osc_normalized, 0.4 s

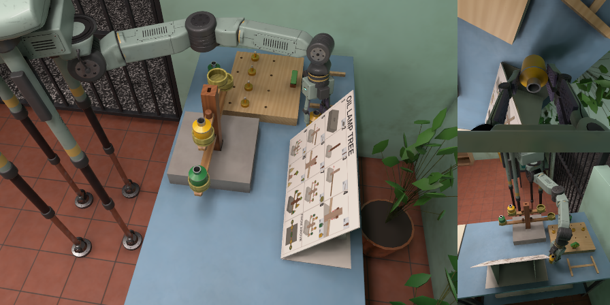R 914 -200 84, 3 -21 -98, 99 13 0, 47. Base. Camera 518 -952 1033, 8 57 -82, 98 -18 -4

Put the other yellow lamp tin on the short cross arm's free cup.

[-0.195, 0.054, 0.515, 0.009, -0.002, -0.312, 0.25, 0.000, 0.000, 0.000]
